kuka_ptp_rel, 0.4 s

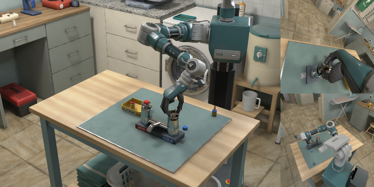R joints 106 35 -111 96 69 -94 119, 595 -179 149, -1 1 -100, 51 -86 -1, 27, tips 15 25 124, 23 67 125, 6 67 125, -10 41 57, -22 41 52. Torso joints 673. Base. Camera 2014 59 1001, -85 -23 -47, -26 97 -1

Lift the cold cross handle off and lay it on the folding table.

PTP_REL {A1 2.65, A2 -1.51, A3 1.90, A4 -3.30, A5 2.88, A6 -2.82, A7 -2.39}
GRIP(11.4)
SET_thumb({thumb_x -0.8, thumb_y -3.0, thumb_z 0.9})
SET_index({index_x -0.2, index_y 0.4, index_z 0.9})
SET_middle({middle_x 0.6, middle_y -1.2, middle_z -0.2})
SET_ring({ring_x -0.9, ring_y 1.4, ring_z -1.7})
SET_little({little_x -0.4, little_y 1.0, little_z -1.1})
SET_torso({t1 -1.0})
